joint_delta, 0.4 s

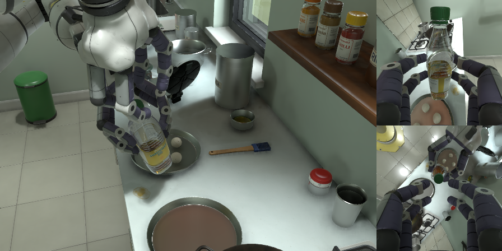R joints 144 -8 -125 60 -12 72 154, 660 226 1294, 4 38 -92, 25 89 38, 52, tips 29 -39 234, 29 39 235, -29 39 235, -29 -39 234. L joints -18 101 27 135 -88 25 -96, 638 307 1119, 64 -63 -44, -76 -59 -28, 65, tips 29 44 233, 29 -46 234, -29 -45 234, -29 45 233. Torso joints 556. Camera 884 -407 1678, -15 80 -58, 98 19 0

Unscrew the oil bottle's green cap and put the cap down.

R497500502503496493491501t500500500i500500500m500500500r500500500 L500503502497513503490485t500475492i500539487m500539487r500461487
